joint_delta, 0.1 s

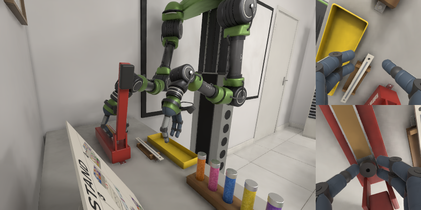R joints -34 21 81 -30 -76 -130, 574 49 899, -1 0 -100, -96 27 1, 25, tips 0 -22 146, 12 21 147, -12 20 147. L joints -3 -14 127 -17 -77 -156, 422 236 928, 0 0 -100, 92 39 0, 42, tips 0 30 146, 12 -29 147, -12 -29 147. Torso joints 683. Base. Camera 764 662 1176, -53 -81 -23, -84 54 2

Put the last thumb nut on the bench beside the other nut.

R497512483478477549497t500503498i500498498m500498498 L500500500500500500501t500500500i500499500m500499500 B500500500
